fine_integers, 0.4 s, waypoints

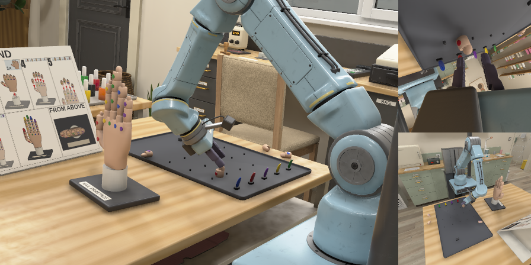R 466 -116 49, -41 -57 -71, 58 -77 27, 28. Base. Camera -269 901 466, 60 -75 -27, -76 -64 10
46615,-11566,4859,24469,6842,-8115,2785,0,0,0

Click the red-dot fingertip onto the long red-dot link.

47063,-11632,5498,27529,1356,-5389,3174,-1,-6,-1
